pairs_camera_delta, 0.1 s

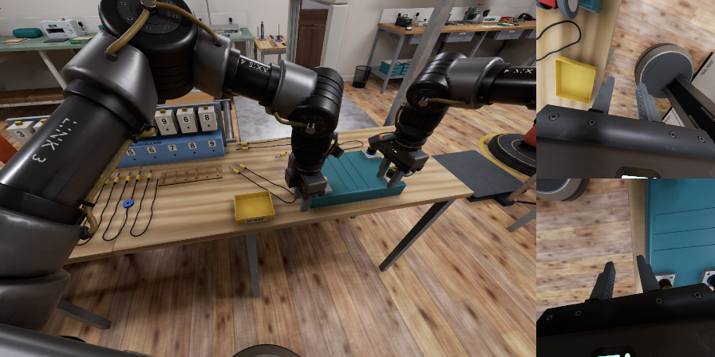R 344 1 609, 0 71 70, -30 -67 68, 35. L 86 59 550, 0 71 70, 27 68 -68, 35. Base. Camera 602, 0 -71 -70

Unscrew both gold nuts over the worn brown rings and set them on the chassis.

R: position x=+0 y=+0 z=+2 rotation rx=-0.1 ry=+0.0 rz=+0.0 | L: position x=+1 y=-1 z=+2 rotation rx=-0.1 ry=+0.0 rz=+0.1 | base forward=+29 left=+0 turn_left=-1.4
